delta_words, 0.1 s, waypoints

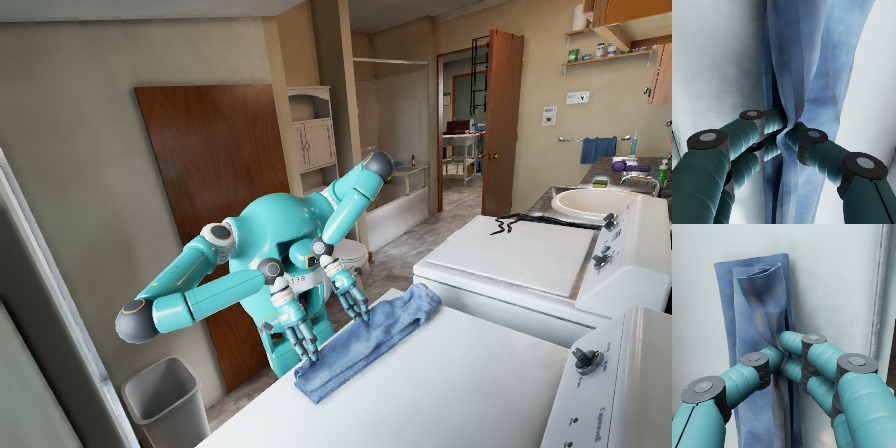R -125 559 617, 37 84 -39, -58 54 61, 0, tips 0 -9 147, 12 4 148, -12 4 148. L 17 559 751, 44 78 -45, 53 -62 -58, 0, tips 0 8 147, 12 -4 147, -12 -5 148. Base. Camera 598, -4 34 94, 99 11 0

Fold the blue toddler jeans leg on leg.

R right 2 up 7 near 2 tipaway 0 open 1t500518491i500487493m500486493 L right 1 up 6 near 1 tipaway 0 open 1t500483491i500512494m500515493 B500500500
